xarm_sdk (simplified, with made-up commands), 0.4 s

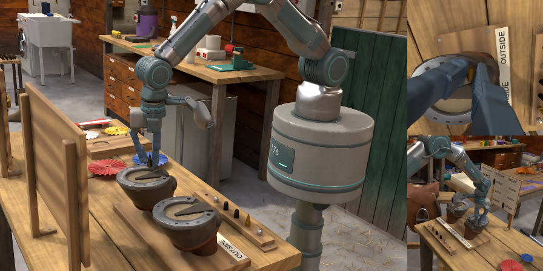R 652 97 137, -1 -2 -100, -95 30 0, 11. Base. Camera 1004 1180 622, -40 -85 -34, -91 40 5
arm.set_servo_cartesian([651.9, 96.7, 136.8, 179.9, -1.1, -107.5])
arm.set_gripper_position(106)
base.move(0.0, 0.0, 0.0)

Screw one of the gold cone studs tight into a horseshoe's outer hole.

arm.set_servo_cartesian([656.4, 100.8, 136.2, 180.3, -0.1, -163.1])
arm.set_gripper_position(74)
base.move(0.1, 0.0, 0.0)
